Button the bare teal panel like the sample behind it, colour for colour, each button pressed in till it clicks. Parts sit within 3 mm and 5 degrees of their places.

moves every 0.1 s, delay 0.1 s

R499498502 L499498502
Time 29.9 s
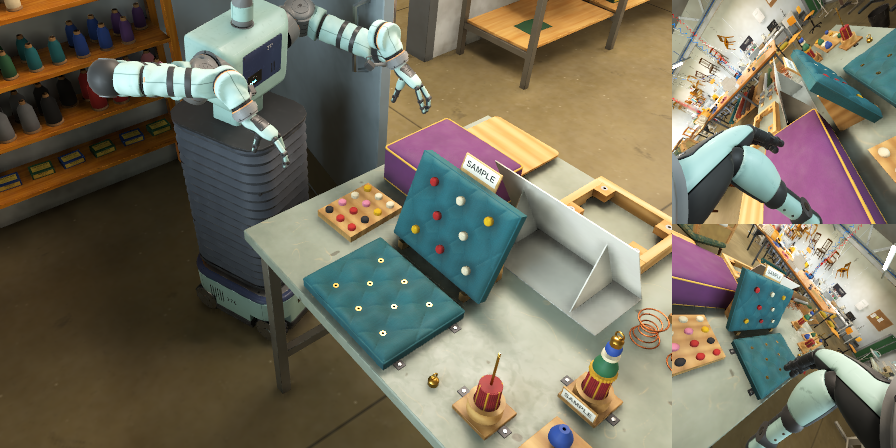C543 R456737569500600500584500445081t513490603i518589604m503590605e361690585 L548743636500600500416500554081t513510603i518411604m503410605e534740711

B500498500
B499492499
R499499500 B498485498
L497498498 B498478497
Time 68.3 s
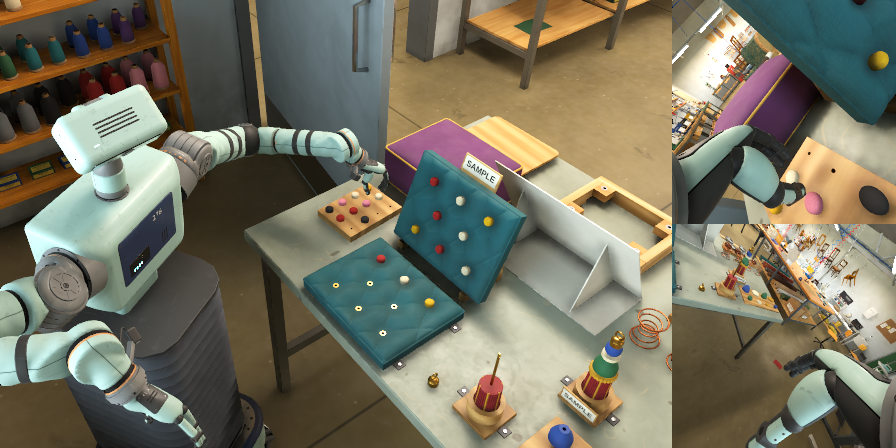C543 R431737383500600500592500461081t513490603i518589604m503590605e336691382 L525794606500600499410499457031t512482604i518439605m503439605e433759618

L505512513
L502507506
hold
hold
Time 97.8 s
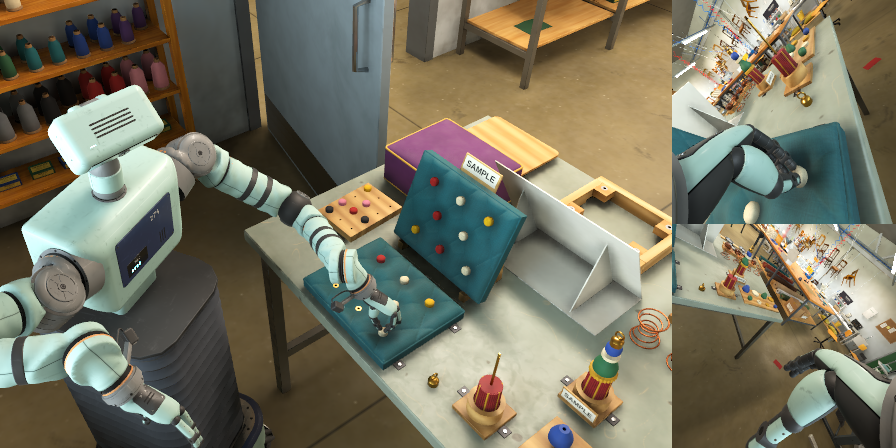C543 R430737383500600501592500461081t513490603i518589604m503590605e336691382 L525803487502600499403502523004t513470604i518455604m504453604e470772559

L499505503
L499492505t500498499i500498500m500497500
L498479513501498501500t500509501i500491501m500491501
L495469524500495500500t500516502i500484501m500487501
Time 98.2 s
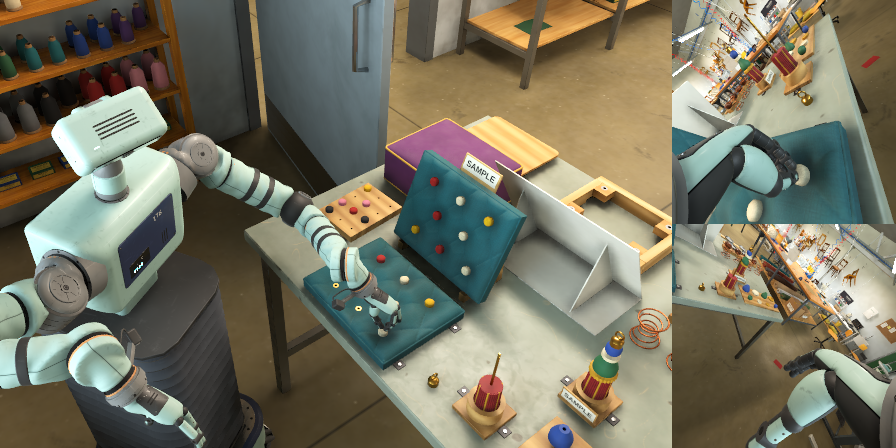C543 R432738382500600501592500461081t513490603i518589604m503590605e336691382 L525801488500600500403500522001t513467603i518455604m504452604e471772560

L492476538500493500500m500489501e498496527
L491488548500491500500i500492500e492498536
L492495553500490501500
L493498554500490501500
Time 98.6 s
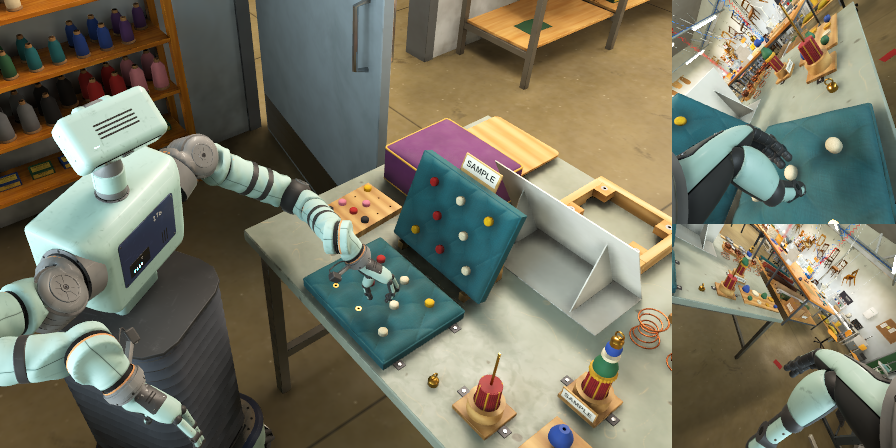C543 R431737383500600500592500461081t513490603i518589604m503590605e336690382 L522793505501600500401501511029t513481605i518440605m503439606e469771571

L493500554501490500500
L493500554501490500500
L492499555500490501500
L492498554500490501500
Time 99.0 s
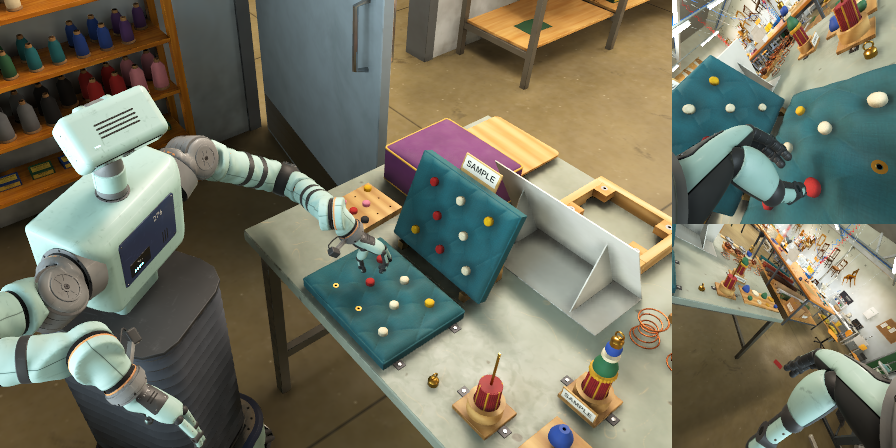C543 R432737383500600500592500461081t513490603i518589604m503590605e336690382 L519793525501600500400501498031t513482605i518439605m503439606e461770588

L492499554501489500500
L492499554501489500500
L492499553501490500500
L493499553501490500500
